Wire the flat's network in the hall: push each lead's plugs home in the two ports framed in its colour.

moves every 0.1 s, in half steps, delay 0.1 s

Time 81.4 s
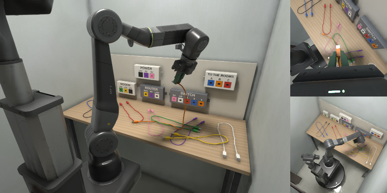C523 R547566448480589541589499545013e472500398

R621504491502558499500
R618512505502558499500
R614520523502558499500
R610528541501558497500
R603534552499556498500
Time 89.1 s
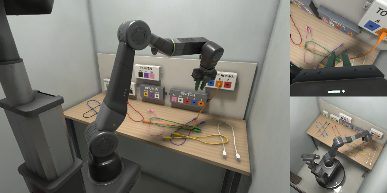C523 R569584462491592538597499525021e489506410

R406564505492440498500
R408570512494440497500
R412574519494440497500
R418582525493442495500
R425586530494444494500
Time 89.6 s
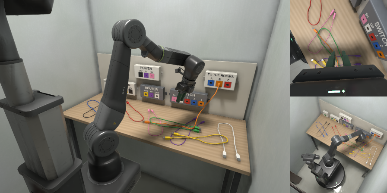C523 R545605467477595522568500574021e485506415

R439586530495454496500
R456582524498468497500
R477562513499482498500
R491540505
R497520499
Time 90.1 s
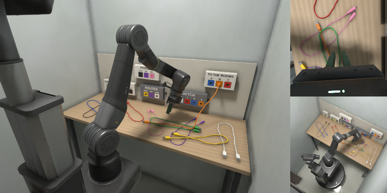C523 R535625472474596513545500589021e489510425

hold
hold
hold
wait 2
R492508502
R485520506
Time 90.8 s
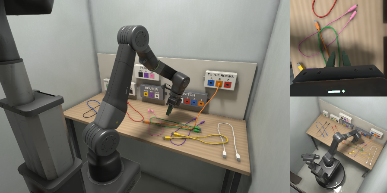C523 R534626473474596513546500589021e489511426

R482530508
R480536509
R487536505
R494530501
R497522499
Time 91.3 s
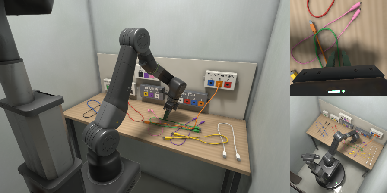C523 R531635475474596513546500589021e491513430

R499516498
hold
hold
R499498498502500499479
hold
